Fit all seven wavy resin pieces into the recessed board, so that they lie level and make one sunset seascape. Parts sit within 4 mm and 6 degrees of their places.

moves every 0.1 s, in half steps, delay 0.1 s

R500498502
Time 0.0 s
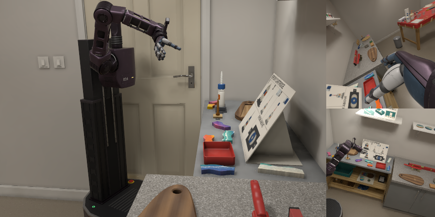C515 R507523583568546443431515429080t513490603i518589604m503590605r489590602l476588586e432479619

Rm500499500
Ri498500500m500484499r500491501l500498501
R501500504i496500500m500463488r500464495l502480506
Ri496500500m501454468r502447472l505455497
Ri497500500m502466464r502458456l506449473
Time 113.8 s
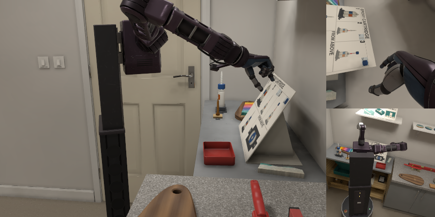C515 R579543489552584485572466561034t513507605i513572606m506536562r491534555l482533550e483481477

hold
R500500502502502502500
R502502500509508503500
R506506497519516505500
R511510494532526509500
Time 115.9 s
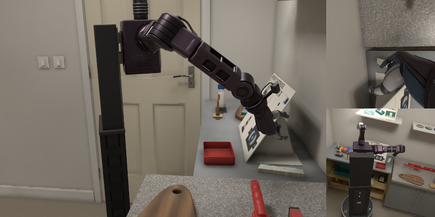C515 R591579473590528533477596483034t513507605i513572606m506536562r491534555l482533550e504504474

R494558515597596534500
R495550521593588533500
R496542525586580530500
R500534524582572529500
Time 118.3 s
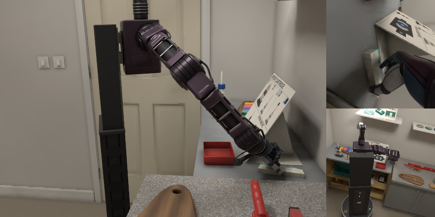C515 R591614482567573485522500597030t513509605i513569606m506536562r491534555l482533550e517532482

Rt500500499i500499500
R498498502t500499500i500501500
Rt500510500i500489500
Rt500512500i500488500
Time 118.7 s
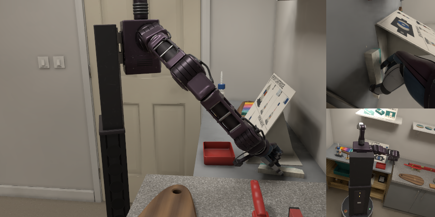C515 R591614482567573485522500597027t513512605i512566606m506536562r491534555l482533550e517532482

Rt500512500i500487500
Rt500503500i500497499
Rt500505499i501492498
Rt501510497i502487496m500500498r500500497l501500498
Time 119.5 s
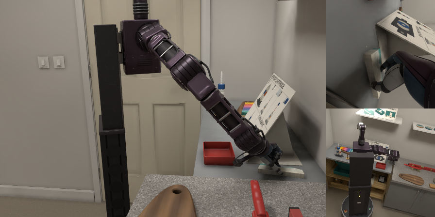C515 R591614482567573485522500597017t513518604i512558606m506536557r491534551l482533546e517532482

Rm500500497r500500498l500500498
hold
Ri502485496m500500497r500500498l501501498
R498496502
R498494502
R500486502m500501499r500501498l500501499
R500476502
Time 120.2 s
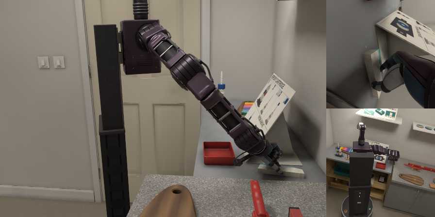C515 R591614482567573485522500597017t513518604i512558606m506536554r492534549l482534544e517532482

R494464499500496502500
R483454493500490502500
R472440489500482502500
R459430487501474504500
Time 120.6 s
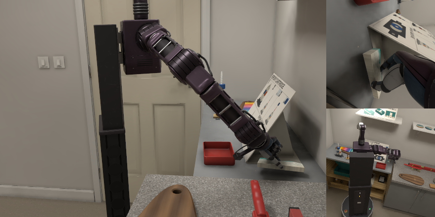C515 R589606481567574488518500598017t513518604i512558606m506537553r492535548l482535543e514523478

R451420488499468506500
R448414495499464508500
R450412504501462508500
R452414514501462506500
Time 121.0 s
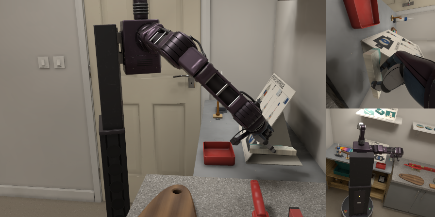C515 R581592479565576501498501600017t513518604i512558606m506537553r492535548l482535543e509513475

R454414526499460506500
R454414538499460506500
R458416554499462504500
R463420567501464504500
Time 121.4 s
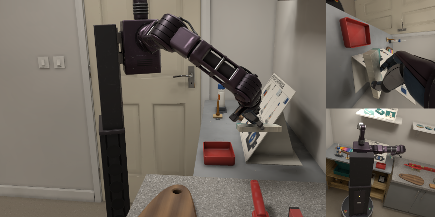C515 R570574484559579517471501596017t513518604i512558606m506537553r492535548l482535543e503500474

R467426579501464504500
R472436586501468504500
R478446595502472502500
R483454602502476502500
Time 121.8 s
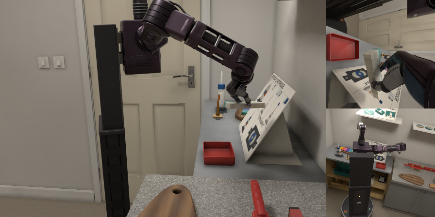C515 R563558502550580532447500585017t513518604i512558606m506537553r492535548l482535543e497490475

R488464608502480500500
R492472611504482499500
R497480614504486499500
R501488613504490499500
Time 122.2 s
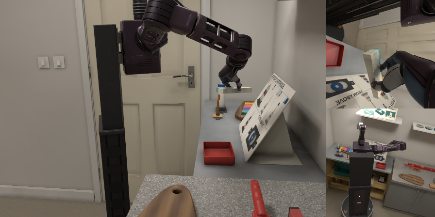C515 R560551524545580539435499576017t513518604i512558606m506537553r492535548l482535543e500490475

R505496615504494499500
R508502616506496499500
R512510616506500497500
R515516615
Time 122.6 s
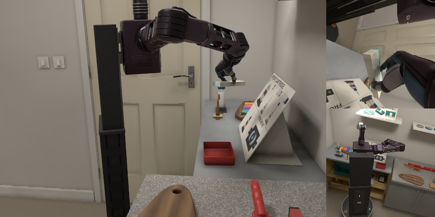C515 R561551547544579543432498573017t513518604i512558606m506537553r492535548l482535543e510505475

R519522614504506497500e571620535
R525526611506508497500e571606549
R527530609506510497500
R528536607504514497500
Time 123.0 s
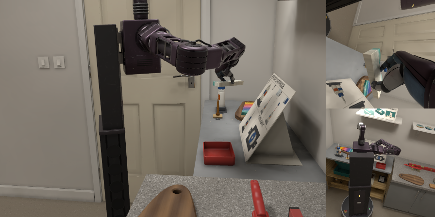C515 R566556570547577543435498576017t513518604i512558606m506537553r492535548l482535543e525529485

R532542602504518497500
R537546597503520495500
R540550595503522495500
R544552590501524496500
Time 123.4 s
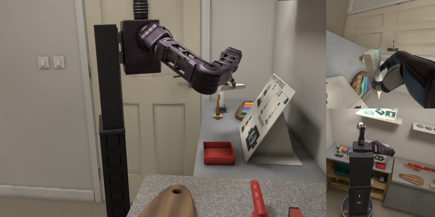C515 R574565590554576538445497583017t513518604i512558606m506537553r492535548l482535543e536544500

R547556587502526498500
R553558582502528498500
R556560578499530496500
R561562571499532496500
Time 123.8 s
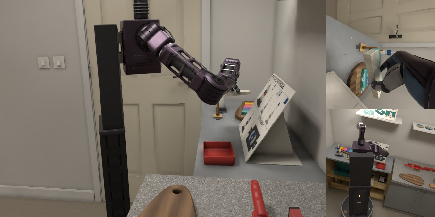C515 R585577607561575527462497592017t513518604i512558606m506537553r492535548l482535543e541556519

R564562566499534496500
R567562562499536496500
R569562557498536498500e498526598
R563558548498534498500e501514591
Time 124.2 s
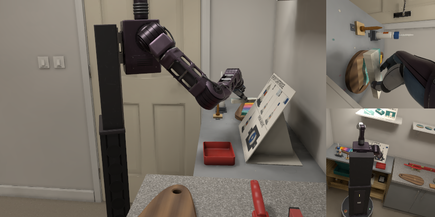C515 R598588618566574513482498598017t513518604i512558606m506537553r492535548l482535543e541562534

R553552538498528498500
R541544526498522498500
R525532516498514498500
hold
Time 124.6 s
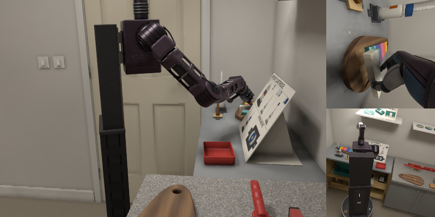C515 R610599626568574498502500600017t513518604i512558606m506537553r492535548l482535543e541564551

hold
hold
R498500500
R498508500
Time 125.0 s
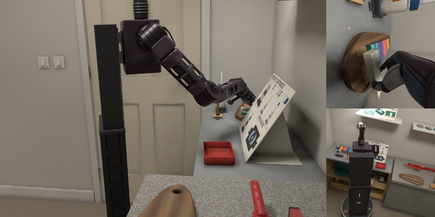C515 R612601626568573496505501600017t513518604i512558606m506537553r492535548l482535543e541564553

R498522502
R498530502
R498530500
R498524500
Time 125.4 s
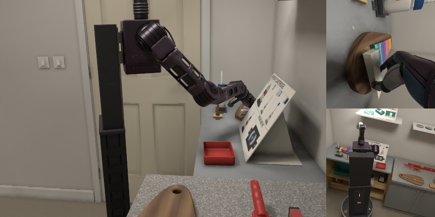C515 R612605626568573496505501600017t513518604i512558606m506537553r492535548l482535543e540565555

R496518501
R496510501t500507499i501492499r500501500
R498504500t501500500i500499500r500500499
Rt500498500i500502500r500499500
